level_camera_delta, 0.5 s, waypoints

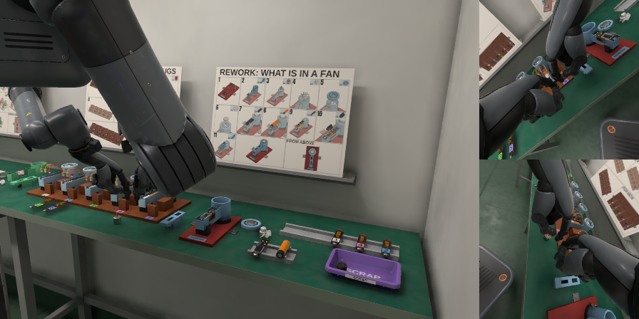R -232 319 851, 8 99 -12, -53 14 83, 0, tips 35 77 94, 30 110 120, 6 40 65, -13 38 60. L -341 317 845, -6 99 -12, -45 -14 -88, 0, tips 35 -77 94, 30 -110 120, 6 -40 65, -13 -38 59. Base. Camera 418, 1 23 97, 100 -2 0

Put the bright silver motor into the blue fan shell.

R452533532501483501500t500499500i500500500m500499501r500500500 L454534515501483500500t500500500i500500500m500500500r500500500 B500500500
